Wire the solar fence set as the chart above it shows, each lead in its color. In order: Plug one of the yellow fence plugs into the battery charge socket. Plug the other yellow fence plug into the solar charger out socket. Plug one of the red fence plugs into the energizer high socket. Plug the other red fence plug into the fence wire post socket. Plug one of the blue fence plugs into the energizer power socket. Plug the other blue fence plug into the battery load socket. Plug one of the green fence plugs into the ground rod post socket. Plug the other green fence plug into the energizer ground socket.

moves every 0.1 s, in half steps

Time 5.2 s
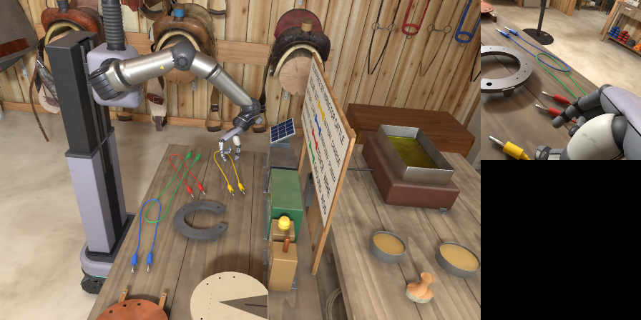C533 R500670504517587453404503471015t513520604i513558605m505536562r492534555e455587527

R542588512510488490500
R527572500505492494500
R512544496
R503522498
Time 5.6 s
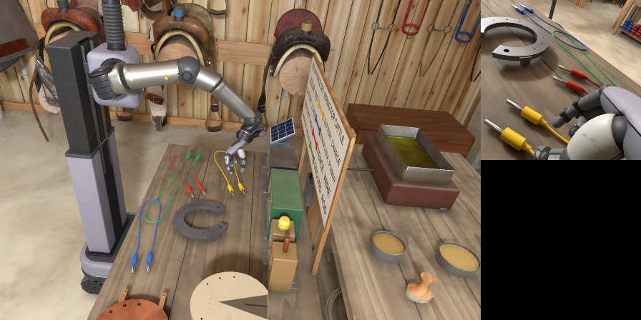C533 R505682504522588457406507467015t513520604i513558605m505536562r492534555e458598527

R500504500
hold
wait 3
R497496502
hold
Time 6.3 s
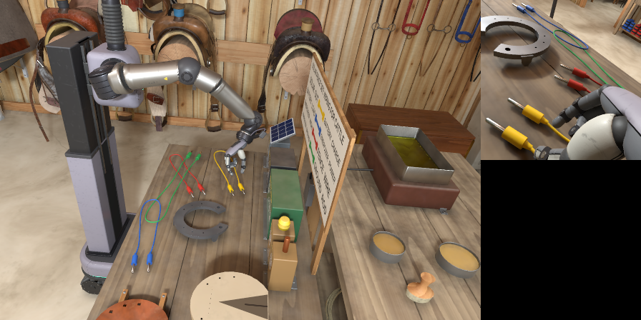C533 R505682504522588457406507467015t513520604i513558605m505536562r492534555e459599527

R497496502
hold
hold
R501502494
R505508487500502500500
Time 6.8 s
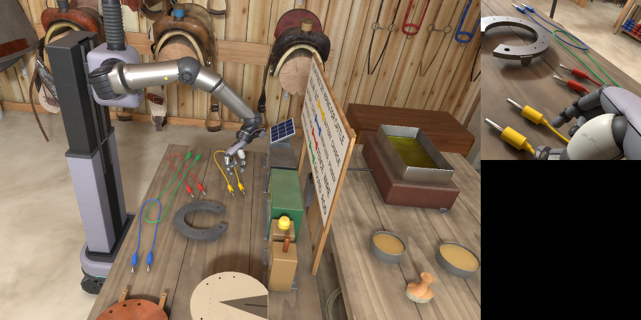C533 R505682504522588457406507467015t513520604i513558605m505536562r492534555e459599527

R510518476
R512524472501502502500
R513528474503502500500
R512528475503502500500
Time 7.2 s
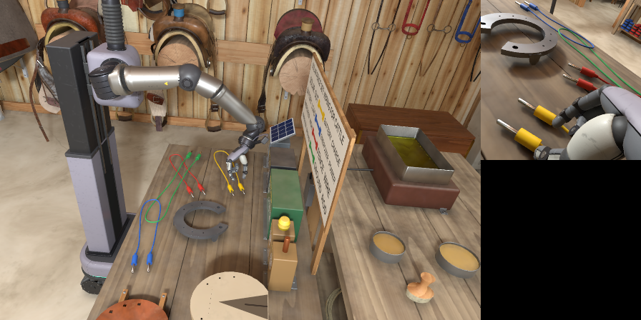C533 R507686499521588457406507468015t513520604i513558605m505536562r492534555e460605525

R509528481
R505526487
R501520494
R500512497
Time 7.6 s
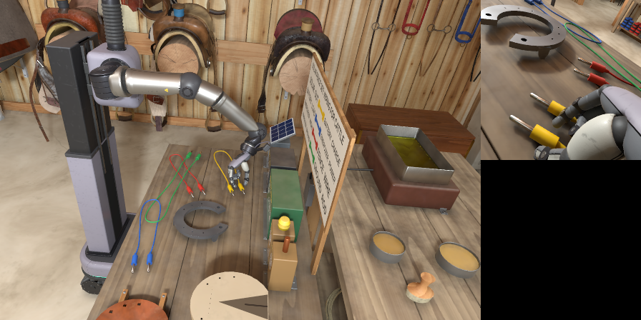C533 R508691496520588458405507469015t513520604i513558605m505536562r492534555e460611524

R498506501
Ri499501500
hold
hold
R501504502t500504500i500497500
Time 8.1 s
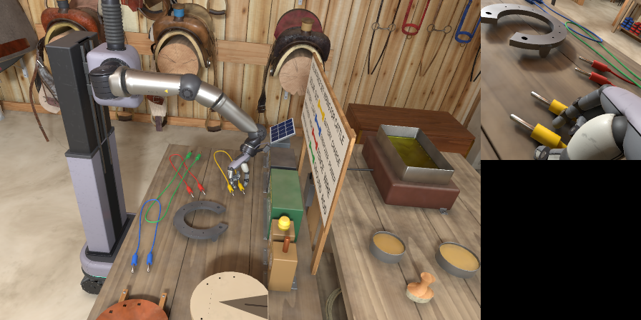C533 R508691496520588458405507469015t513520604i513558605m505536562r492534555e460612524

R502506503
Rt500504500
Rt500504500
hold
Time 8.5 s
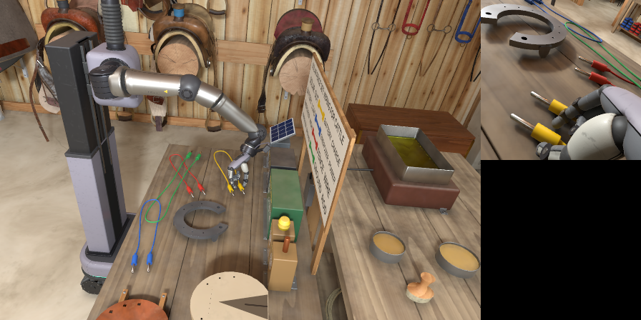C533 R508691496520588458405507469010t513525604i513558605m505536562r492534555e460612524

Rt499503500i499497500
Rt499503500
Rt500503500
Rt500504500i499496500
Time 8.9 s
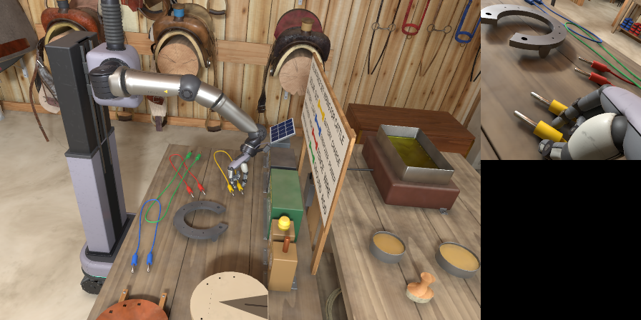C533 R508691496520588457405506469006t512528604i513557605m505536562r492534555e460612524

R502504503i500495500
R502490503t500503500
R503470505t500504500i500494500
R502442510500494493500t500502499i500497499
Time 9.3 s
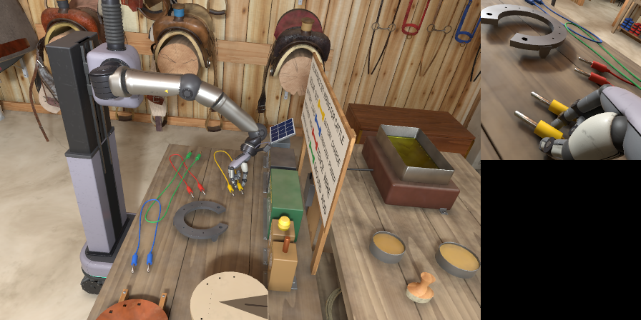C533 R509690497520588458405507468003t512530605i513555606m505536562r492534555e460611524

R498424518498484487500t501507497i501493497m500500498r500500498e488400514
R494428523495472479500m500500497e479386519
R493446525494462477500t501507498r500500497e472394527
R494464526494454477500i501494499m500500497
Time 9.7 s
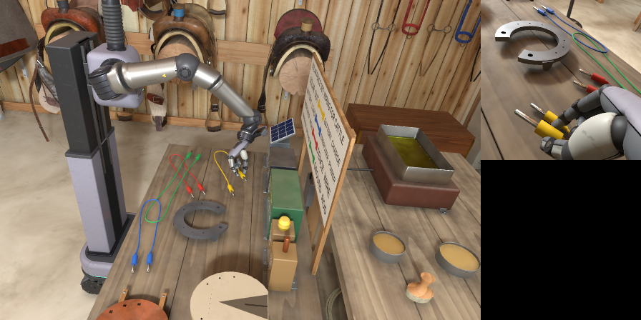C533 R509678500535585460412515456002t512531604i513554605m505536560r492534553e457593526

R495474528495450482500m500500497r500500498
R496480529494448492500t501509497i501492498r500500498
R499484533493446500500t501510497i501490498m500500497r500500498
R501490533490446507500t501507498i501493498r500500498
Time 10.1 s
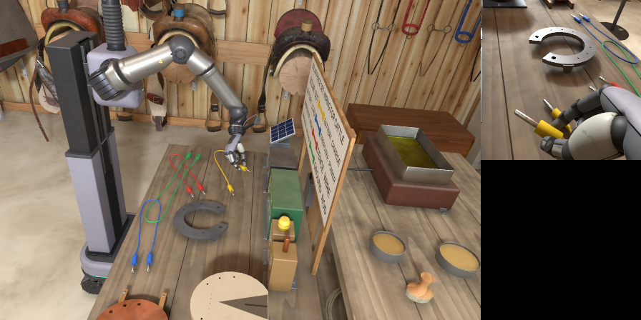C533 R509675505551581471431519431001t512531604i513554605m505536557r492534551e452582531

R502494535487446509500m500500498r500501498
R501498536485446510500m500501498
R501500536485444510500r500501499
R502502535486444515500e492490520
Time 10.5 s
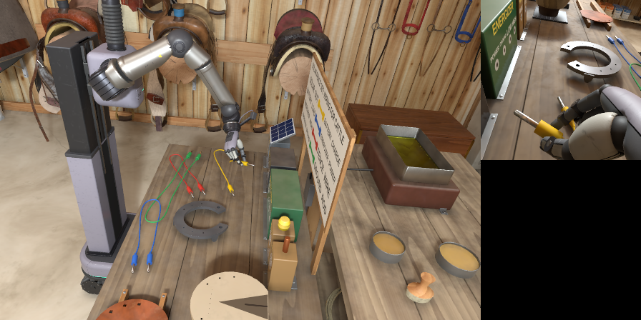C533 R510674511555582482456509411002t512531604i513554605m505537554r492535549e450579537

R507506531488446518500e496494505
R514514527491448519500e501502494
R522522521495454518500e507510493
R528528515498466514500
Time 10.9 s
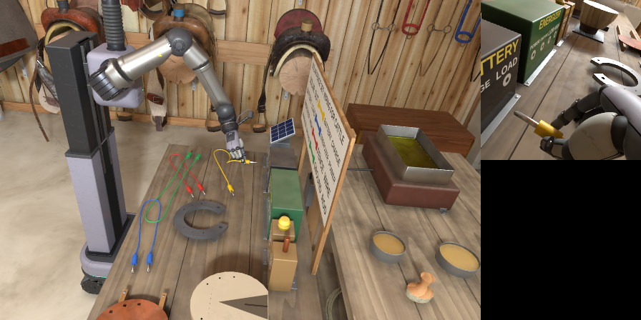C533 R512677516550587493486500401002t512531604i513554605m505537554r492535549e450579537

R529528509500480507500
R519520503
hold
R503500500500500500500
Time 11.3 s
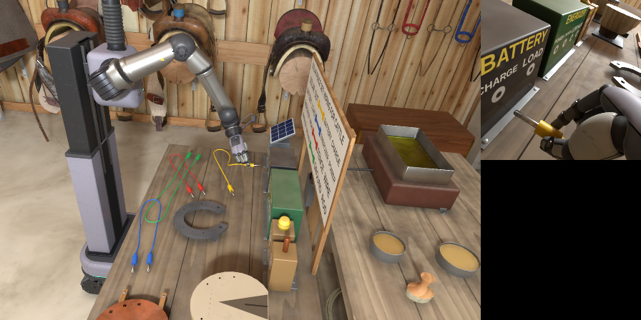C533 R516681517547588498494500400002t512531604i513554605m505537554r492535549e452583537

hold
hold
hold
R506490498
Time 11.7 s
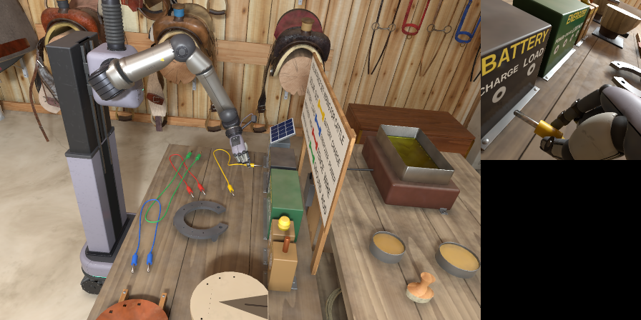C533 R516681517547588497494500400002t512531604i513554605m505537554r492535549e453583536

R515482494500498500500
R523482494
R524488496
R517496500
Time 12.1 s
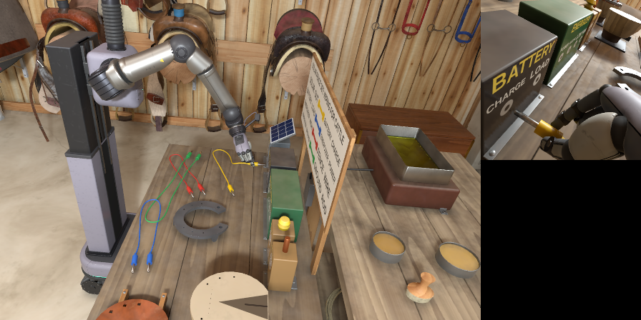C533 R520678516547588498495500400002t512531604i513554605m505537554r492535549e453583534

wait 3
R498498501
hold
hold
R498500501500502500500
R498502501500504500500
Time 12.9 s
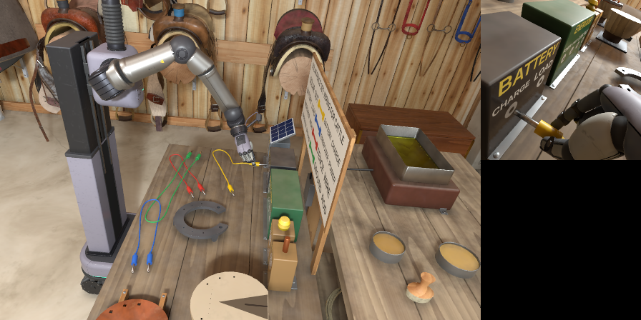C533 R521679516547588498495500400002t512531604i513554605m505537554r492535549e453584534

hold
hold
hold
R500500503500502500500
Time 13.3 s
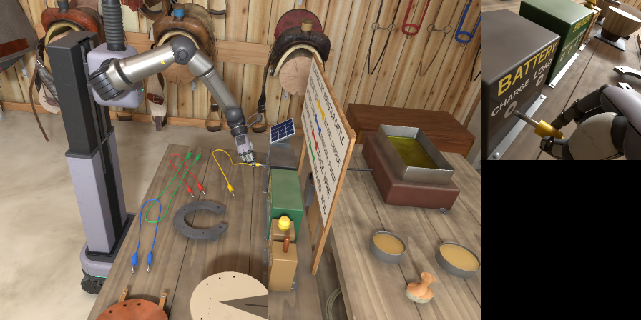C533 R521679516547588497493500400002t512531604i513554605m505537554r492535549e453584534

R500500503500504500500
R501500502
R503500500
R507498500500502500500t502507498i500494499
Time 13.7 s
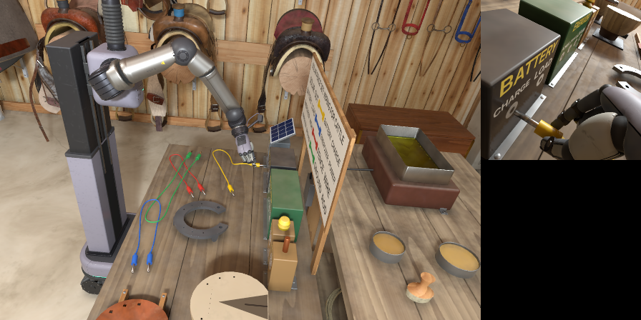C533 R521679516546588496492500400002t513531604i513554605m505537554r492535549e454585534

R510498500
R510494500
R510490500t502508497i501492498r500501499
R511490502t502509497i501490497
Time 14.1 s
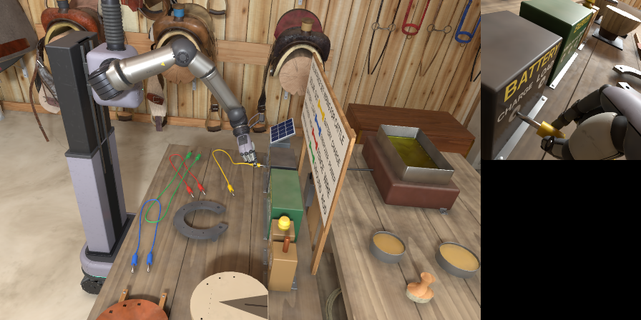C533 R522679516546589496491500400002t512532604i512555606m505537554r492536548e454586533

R513492501t503510497i502489497m500500499
R511496502t503511496i502487496r500500499
Rt504513495i502486495
Rt505514495i503485495
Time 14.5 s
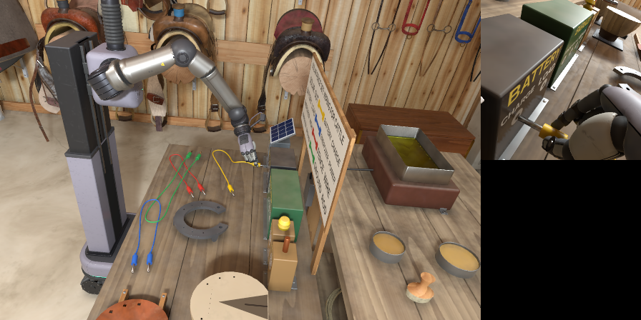C533 R523678516546589496491500400001t511533604i513554605m505537553r492536547e454586533

hold
hold
R494500502i502485495
R481500504
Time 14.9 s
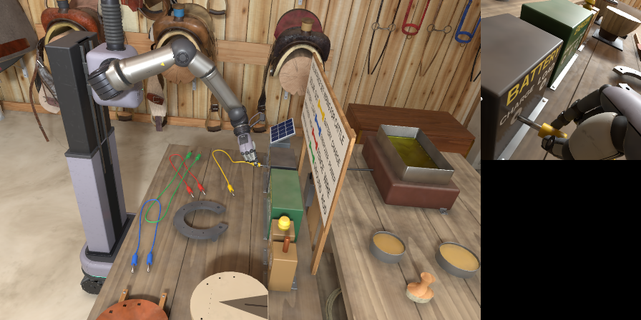C533 R523678516546589496491500400001t513533604i513554605m505537553r492536547e454586533

R468498503
R461498503t502512495i502487496
R470498499500496500500t500507497i501492498
R485500496500494500500t500505498i501494498
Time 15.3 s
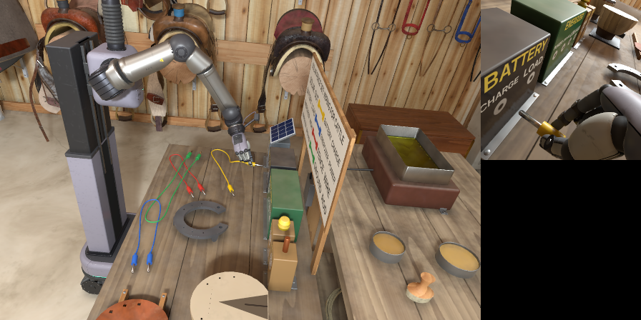C533 R517678516547588497492500400001t514532604i513554605m505537553r492536547e453583534

R498500497500494500500t500506498m500500501
R499500498r500500501
hold
hold
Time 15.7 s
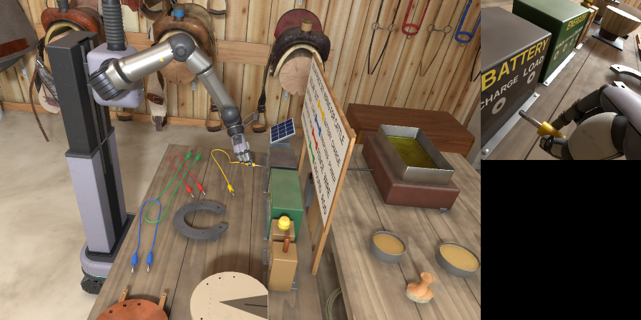C533 R517679516547588498494500400002t514532604i513554605m505537554r492536548e452582534

hold
R505494504500488500500
R513492505500478500500
R519492503500478500500
R520496501
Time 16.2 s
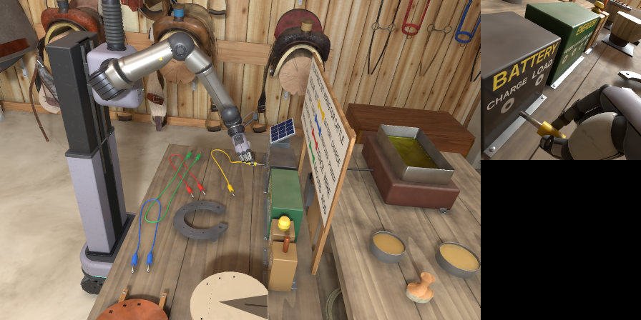C533 R519678516546589502503500400002t514532604i513554605m505537554r492536548e452581534

R514498500
hold
hold
Rt499506498i501493499
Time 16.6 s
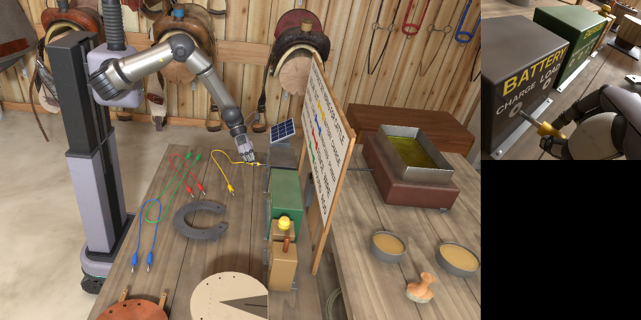C533 R521678516546589503505500400002t514532604i513554605m505537554r492536548e452582533

hold
hold
hold
hold
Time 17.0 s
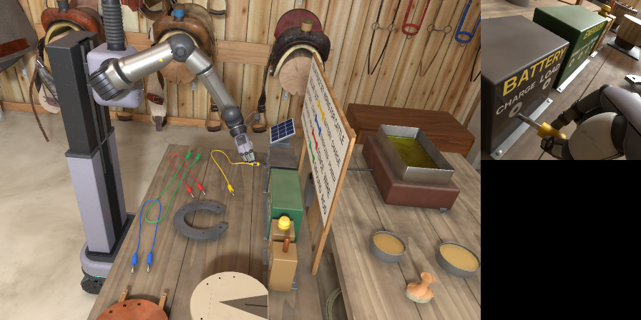C533 R521678516546589503505500400002t512532604i513554606m505537554r492536548e452582533

R500498503500506500500
R500496503500512500500
R500498503500512500500
R500498503500508500500
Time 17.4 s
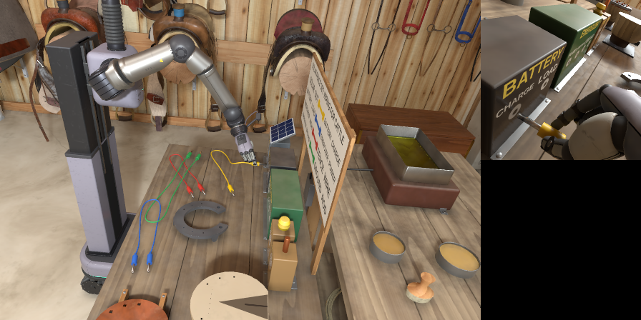C533 R521678516546589501500501400002t512532604i513554606m505537554r492536548e453583533

hold
hold
hold
R500500503500508500500
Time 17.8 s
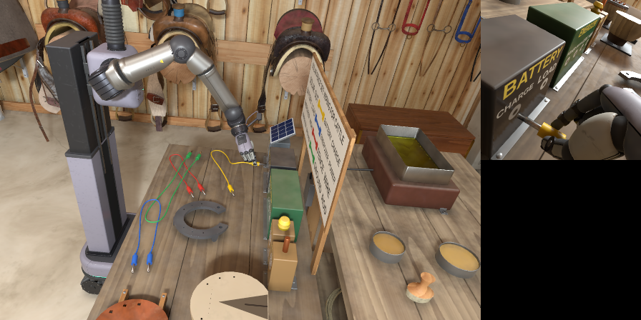C533 R522678516546589500499501400002t512532604i513554606m505537554r492536548e453583533

R500502503500514500500
R501504502500514500500
R503500500
R507498500
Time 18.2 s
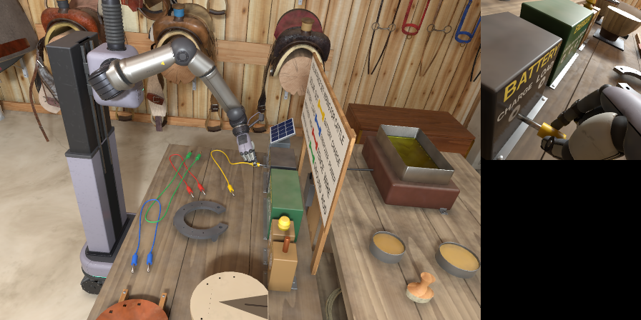C533 R522678516546589497492501400002t512532604i513554606m505537554r492536548e454585533

R511496502
R513496501
R516496501e503508505
Rt502507498i501491497
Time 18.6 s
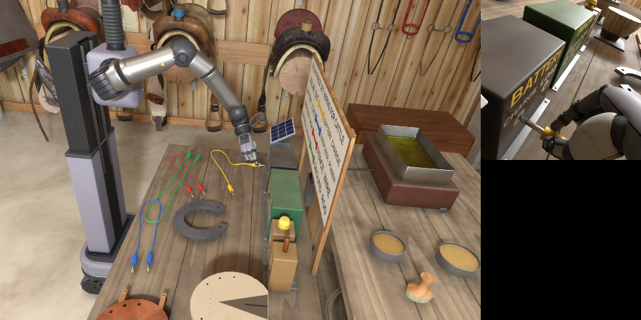C533 R524678516546589497492501400000t512535603i513551605m505537554r492536548e454586532

Rt503508497i501490497r500500499
R501498502t501506498i501493498m500500499
Rt500496503i500503502m500499509r500498508
Rt500497503i500501502
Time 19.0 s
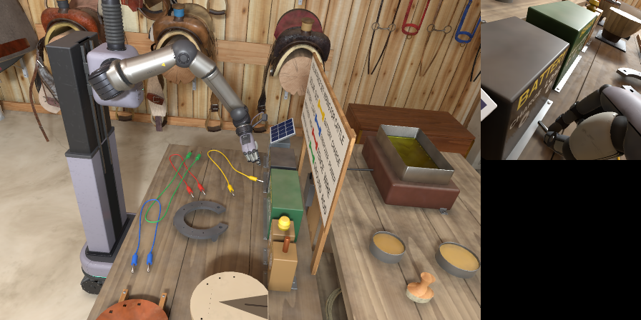C533 R525678516546589497492501400000t513536604i514548605m505536558r492534551e454587533

Rt500499502i500499501
Rt500496500i499502500m500500502
Rt500485500i499511500m500501501
hold
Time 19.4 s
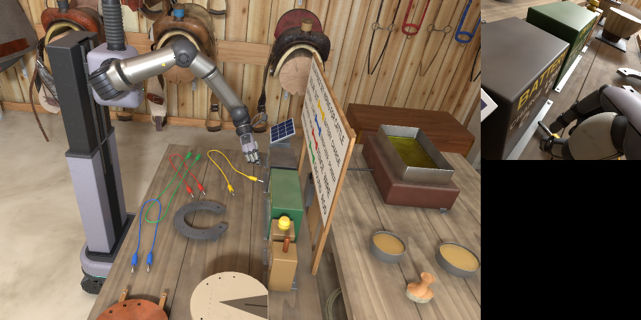C533 R525678516546589497492501400005t513527605i513554605m505537563r492534556e454587533

hold
hold
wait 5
R498496501
R497492502
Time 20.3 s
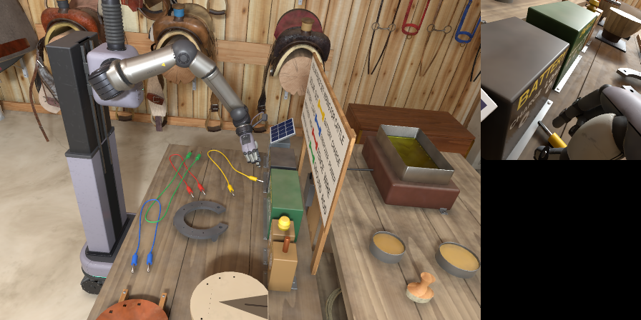C533 R525678516546589497492501400016t513520605i513559606m505537563r492534556e454587533

R494486502
R494480502
R491478501499500498500
R486482500498500490500
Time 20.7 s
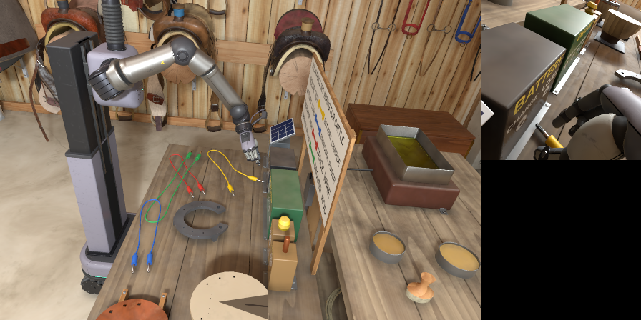C533 R524675516546588497492501400016t513520605i513559606m505537563r492534556e453584533

R478486500498500477500
R474490501497500468500e484478540
R470492502496498463500e485484535
R471494501495498462500e490490521
